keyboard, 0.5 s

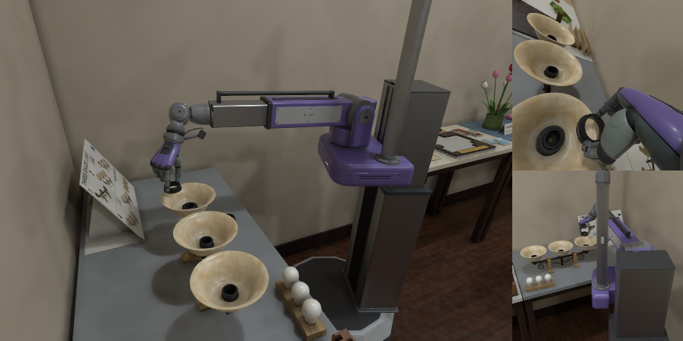R -267 496 890, 0 100 0, -30 0 -95, 25, tips 15 14 122, 15 75 123, 7 33 71, -8 29 64, -17 31 56. Base. Camera 726, 1 44 90, 100 -1 0

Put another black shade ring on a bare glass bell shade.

> d61 f6 s81 q20 x15
